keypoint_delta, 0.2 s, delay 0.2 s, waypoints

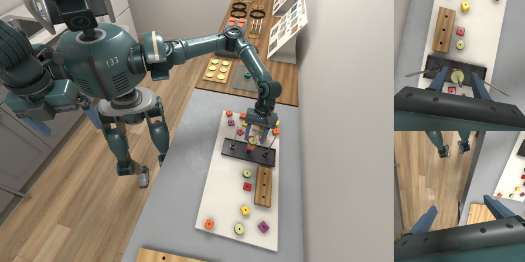R -307 366 276, 0 100 0, 98 0 18, 110. L 226 654 426, -10 93 -36, -96 0 28, 53. Base. Camera 1659, -1 81 58, 100 1 0

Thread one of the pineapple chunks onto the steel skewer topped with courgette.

R500500499 L477491415500500499500499499 B500500500
